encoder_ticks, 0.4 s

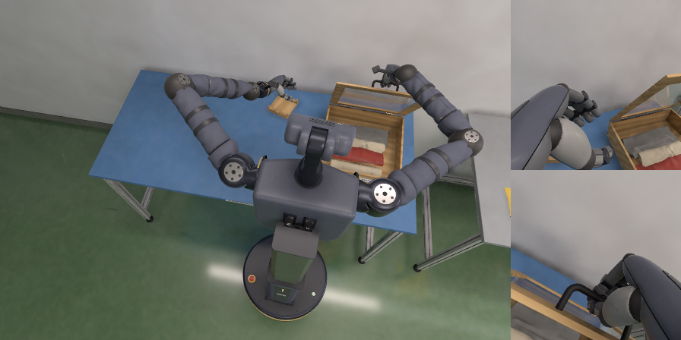R joints 101 49 -97 90 70 -57 51, 668 -244 1299, 9 10 -99, 100 -1 9, 0, tips 13 42 123, 17 51 125, 4 49 124, -12 47 122, -32 52 110. L joints 127 48 -147 115 164 12 -6, 564 126 1276, 11 -69 -71, -98 2 -18, 44, tips 15 -17 124, 21 -76 125, 4 -76 125, -13 -77 122, -28 -79 109. Torso joints 932. Base. Camera -378 23 2341, 45 14 -88, 23 -97 -4
3193,2609,945,3074,2840,1398,2628,0,13,42,123,17,51,125,4,49,124,-12,47,122,-32,52,110,3491,2598,377,3359,3909,2179,1985,44,15,-17,124,21,-76,125,4,-76,125,-13,-77,122,-28,-79,109,932,0,0,2048

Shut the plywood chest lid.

3179,2677,933,3235,2727,1367,2738,0,18,61,115,19,36,119,4,47,123,-12,47,122,-35,50,109,3491,2599,376,3361,3908,2181,1984,45,15,-17,125,21,-77,125,4,-76,125,-13,-77,122,-28,-79,109,933,0,0,2048
